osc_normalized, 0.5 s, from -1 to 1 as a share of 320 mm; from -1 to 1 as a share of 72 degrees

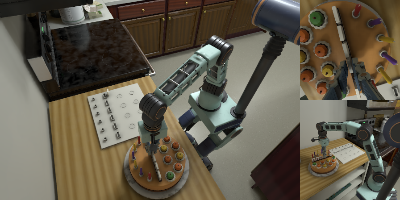R 503 223 1002, 0 1 -100, 99 -11 0, 13. Base. Camera 672 581 1759, -27 -61 -75, -92 39 1

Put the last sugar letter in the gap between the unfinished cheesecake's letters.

[0.000, -0.007, 0.061, -0.001, 0.000, -0.007, 0.59, 0.000, 0.000, 0.000]
